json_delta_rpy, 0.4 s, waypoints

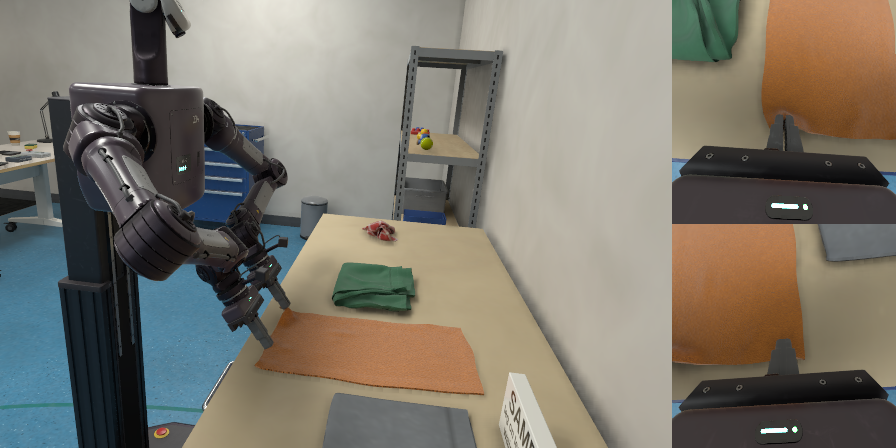R 358 -114 851, 56 0 -83, 0 -100 0, 0. L 352 78 851, 56 0 -83, 0 -100 0, 2. Base. Camera 597 -1002 1417, -11 95 -29, 99 13 6

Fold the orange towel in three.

{"right": {"position": {"x": -0.9, "y": -7.5, "z": -6.1}, "rotation": {"roll": 0.2, "pitch": 3.2, "yaw": -0.5}, "grip": 0.36}, "left": {"position": {"x": -0.3, "y": -0.2, "z": 0.0}, "rotation": {"roll": 0.0, "pitch": -0.4, "yaw": -0.3}, "grip": 0.04}, "base": {"forward": 0.1, "left": 0.4, "turn_left": 0.0}}
